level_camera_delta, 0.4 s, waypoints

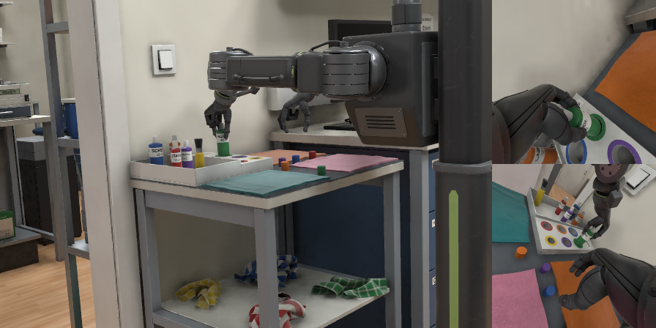R 135 192 1846, -1 100 0, -100 -1 7, 42, tips 13 12 105, 20 66 106, 5 67 105, -9 34 56, -18 33 50. L -80 201 1855, 0 100 -1, 52 0 -85, 28, tips 12 -18 104, 20 -58 105, 6 -58 105, -9 -36 47, -18 -35 43. Base. Camera 1095, -1 15 99, 100 5 0

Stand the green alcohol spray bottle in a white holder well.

R499500500500501500500t500500500i500500500m500500500r500500500l500500499 L500511500501501501486t503476493i498513496m498513495r500500500l501501501
